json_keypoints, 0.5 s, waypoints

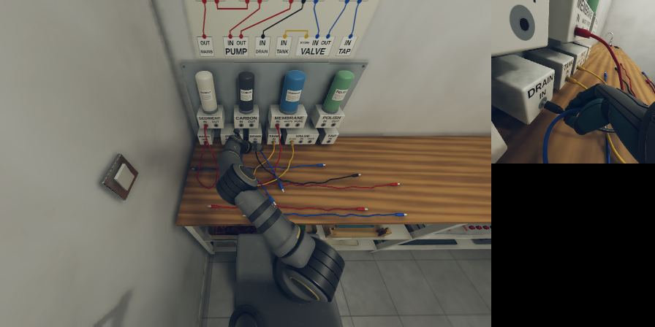R 628 105 877, 53 0 -85, 1 -100 0, 2, tips 14 35 101, 19 50 104, 5 50 103. Base. Head 0 52. Camera 15 160 1536, 61 0 -79, 0 -100 0
{"arm": {"points": [564.5, 105.3, 979.3, 627.9, 116.3, 877.4, 628.0, 94.4, 877.5], "thumb": [14.1, 35.2, 101.2], "index": [19.2, 49.7, 104.0], "middle": [5.3, 49.9, 102.9]}, "base": [0.0, 0.0, 0.000], "head": [-0.001, 0.909]}

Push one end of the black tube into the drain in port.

{"arm": {"points": [575.1, 106.0, 980.3, 638.6, 116.0, 878.4, 638.7, 96.0, 878.5], "thumb": [20.9, 73.8, 69.7], "index": [15.0, 24.1, 90.2], "middle": [3.4, 26.1, 89.6]}, "base": [-0.1, 0.0, 0.000]}
